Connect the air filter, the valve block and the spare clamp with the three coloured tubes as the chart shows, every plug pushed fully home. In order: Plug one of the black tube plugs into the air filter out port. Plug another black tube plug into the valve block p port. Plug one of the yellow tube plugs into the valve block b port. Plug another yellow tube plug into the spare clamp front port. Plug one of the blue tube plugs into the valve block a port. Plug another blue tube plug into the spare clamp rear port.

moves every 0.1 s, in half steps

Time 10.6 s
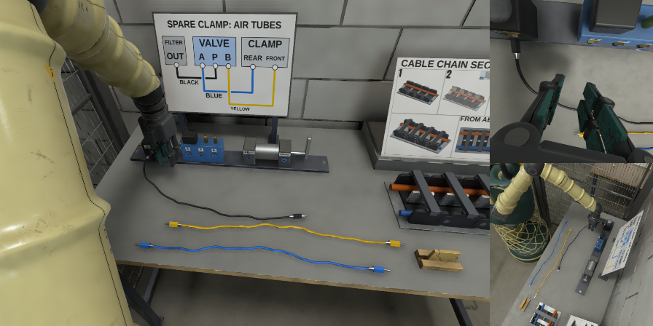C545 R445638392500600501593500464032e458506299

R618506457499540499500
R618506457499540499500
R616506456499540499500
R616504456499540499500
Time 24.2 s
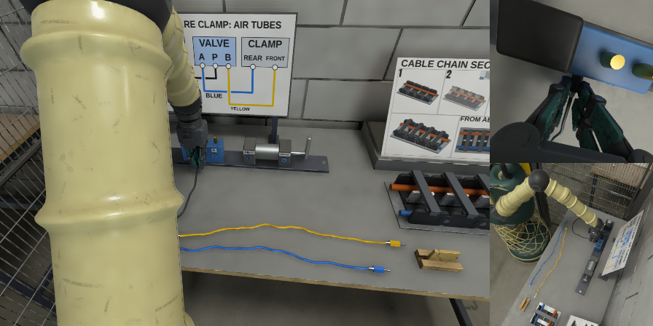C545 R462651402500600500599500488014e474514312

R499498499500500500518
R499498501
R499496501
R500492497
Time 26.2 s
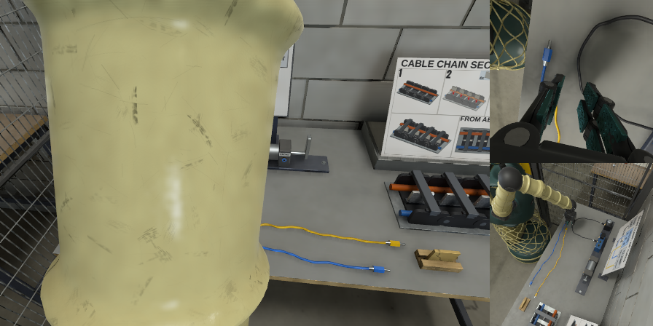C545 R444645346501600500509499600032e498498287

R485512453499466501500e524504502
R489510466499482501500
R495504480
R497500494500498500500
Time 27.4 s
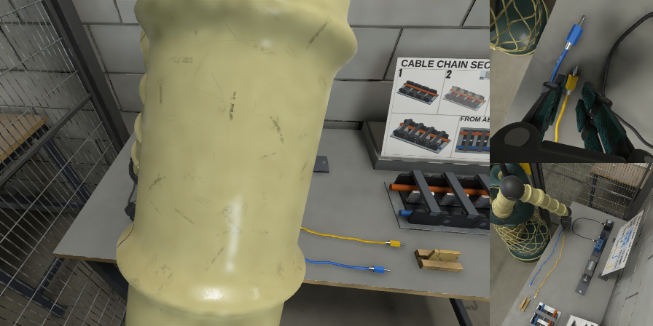C545 R454657341499600499489501599027e506502292

R506530500
R500522500
R500516500
R500508500
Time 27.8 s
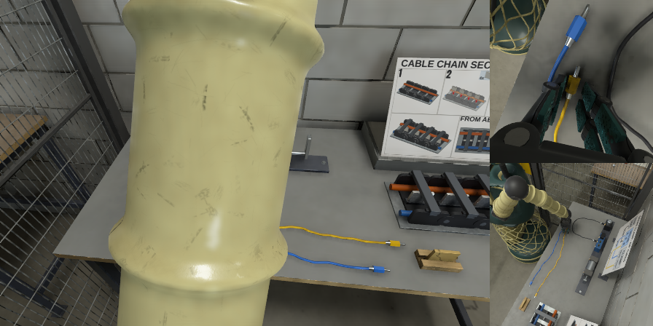C545 R454662342499600500489500599027e504504296

R499504499
hold
hold
R500502500500500500473
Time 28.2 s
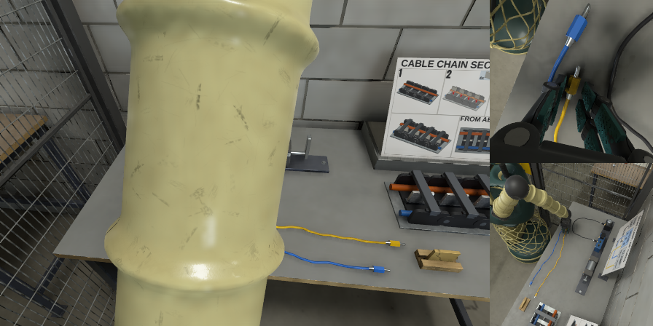C545 R454662341500600500489500599027e503504296

hold
hold
hold
hold
hold
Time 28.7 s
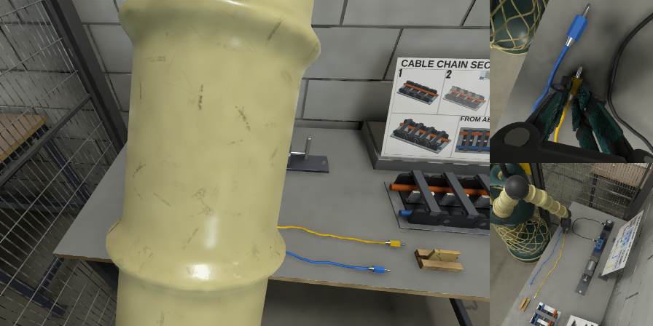C545 R454662341500600500489500599014e503504296

R501472507500508500500
R503444514501520499500
R508432523501540499500
R514440534500560500500
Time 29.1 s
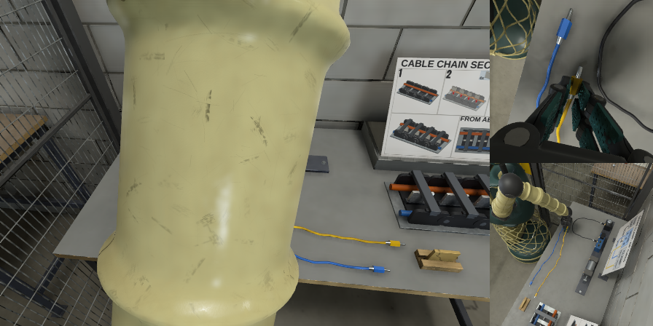C545 R455652344500600501505499600014e504500289

R521454550497568500500
R525468560499568499500
R528482565500568500500
R529490567501568499500
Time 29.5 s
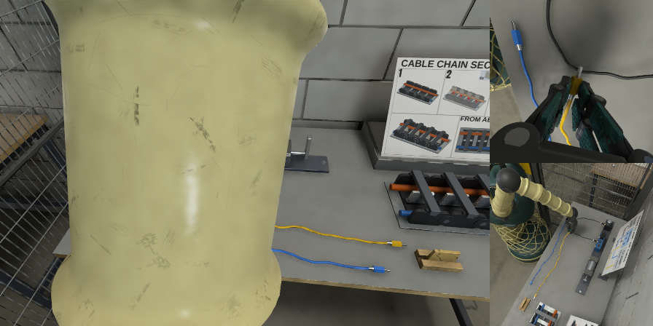C545 R460645356500600499554501584014e500497287

R530496568501568499500
R528498568501568499500e463510525
R528498568501568499500e463512528
R529500567500568500500e457514528
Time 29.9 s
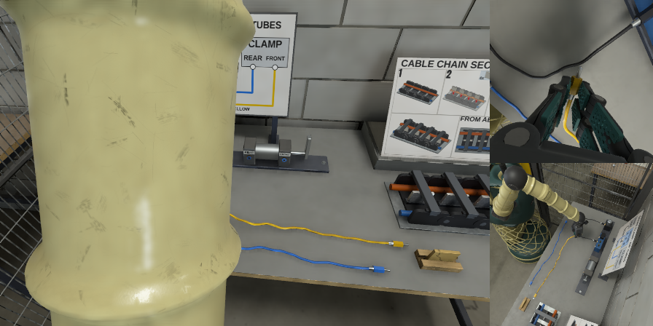C545 R467644371500600499589500546014e492499292

R526504567501568501500e453518532
R525508568501568499500e452522536
R522518565501558499500e460528545
R516526562501542499500
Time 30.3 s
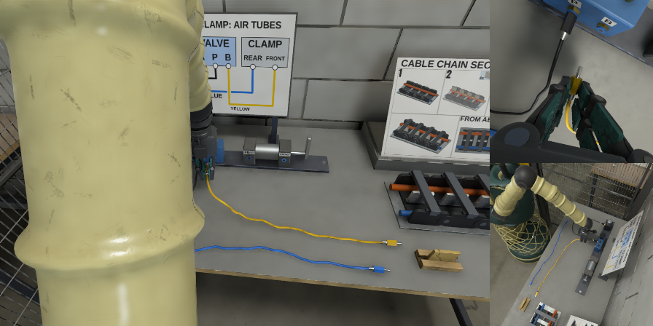C545 R472646386500600499600500499014e483505301

R512528552501522499500
R507526538503508500500
R503516520
hold
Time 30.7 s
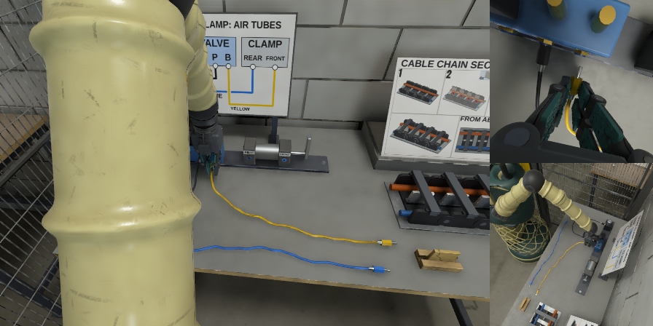C545 R474651395500600500599500488014e481510308

hold
hold
hold
hold
R499500501
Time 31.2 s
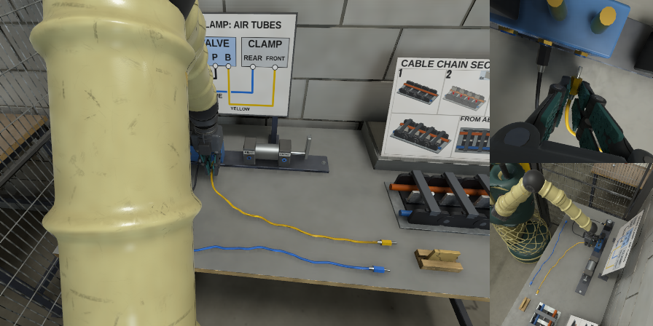C545 R474651395500600500599500488014e481510308

R496498504497500500500
R494498506
R494498508
R496498507
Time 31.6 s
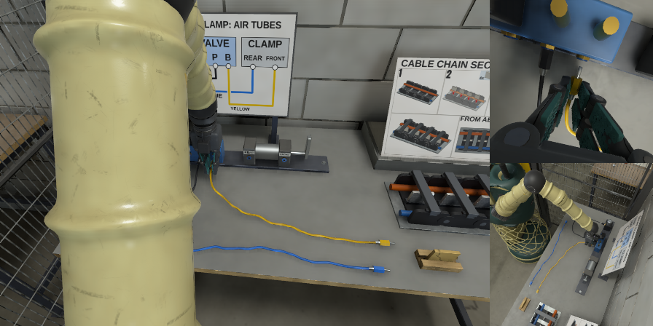C545 R473651396500600499599500489014e480511309

R497498506
R499498507
R500500508
R501500510
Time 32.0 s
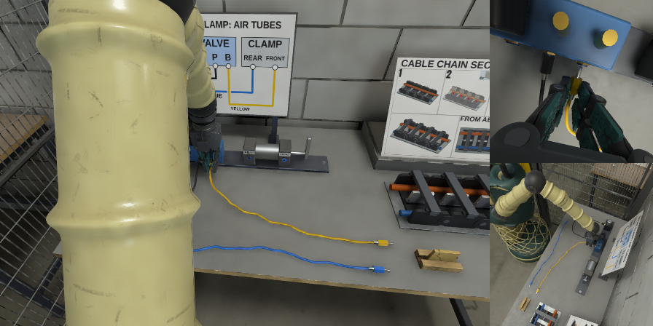C545 R473651398500600499599500489014e480512310

R501500513
R501498513
R501500513
R501500513
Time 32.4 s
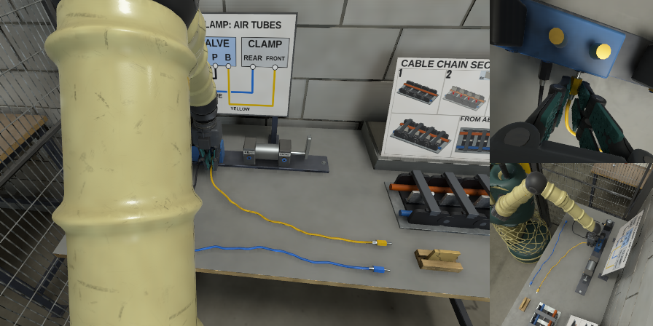C545 R473651400500600499599500488014e480513311

R501500513
R501500513
R501500516
R501502518
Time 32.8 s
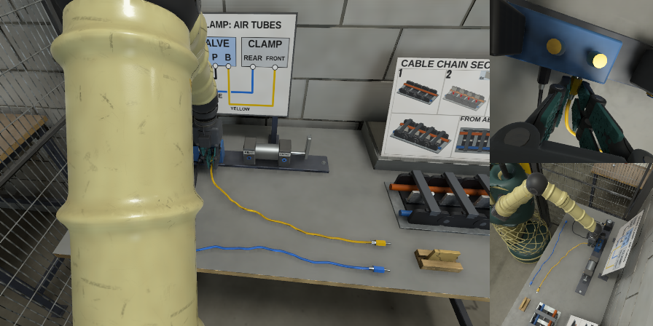C545 R473651401500600498599500489014e480514313

R501502516
R500500514
hold
hold
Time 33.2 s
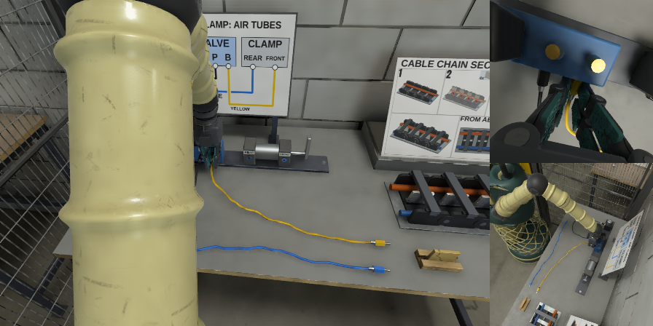C545 R473651402500600498599500488014e480515313

R501502504
R499502496
R500500494
hold
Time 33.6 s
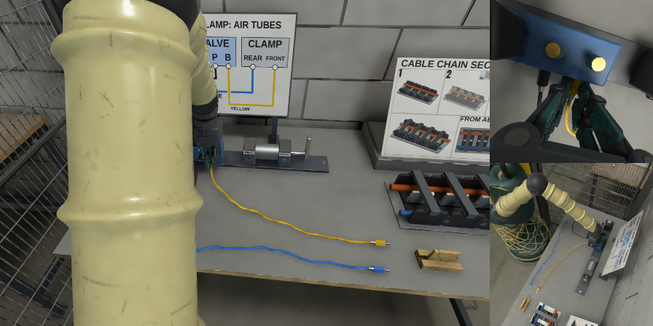C545 R474651402500600500599500488014e480514312

R499500496
hold
R499500496500500500518
R499500499
R500500500
R499498501
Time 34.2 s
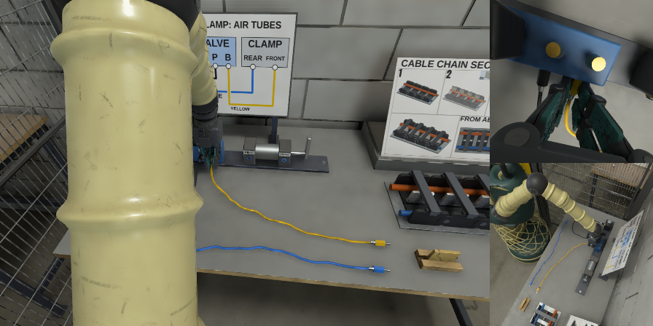C545 R474651402500600500599500488014e480514312

R499490499
R502464484
R510440468
R542438451501506501500
